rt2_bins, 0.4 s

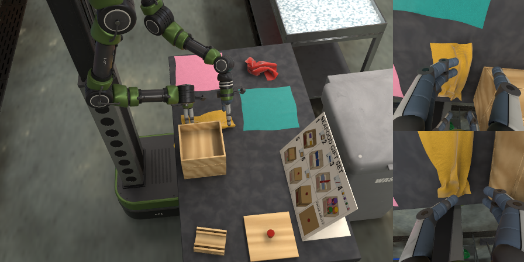R 260 -130 99, 0 0 -100, 1 -100 0, 46, tips 0 -9 145, 12 54 147, -12 54 147. L 434 -129 100, 0 -1 -100, 1 -100 1, 66, tips 0 75 145, 12 -8 147, -12 -8 147. Base. Camera 300 -1272 1566, -1 58 -81, 99 -8 -7

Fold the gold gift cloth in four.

0 121 153 113 122 128 131 160 128 128 128 128 128 128 128 128 128 127 149 113 118 127 140 122 128 128 128 128 128 128 128 128 128 128 128 128
